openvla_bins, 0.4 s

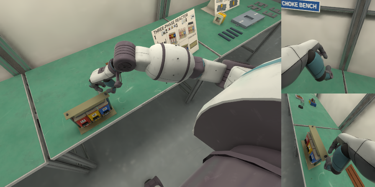R -173 -12 675, 0 55 84, -98 -17 11, 6, tips 24 39 133, 27 77 135, 9 55 93. L -790 20 413, 12 -24 96, 84 54 2, 18, tips 24 -31 134, 25 -86 135, 8 -54 93. Base. Camera 1500, 0 -55 -83

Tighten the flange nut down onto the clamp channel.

144 101 136 128 155 170 13 128 128 128 128 128 128 128 128 128 128 128 128 128 128 128 40 128 128 128 128 128 128 128 128 128 128 128 128
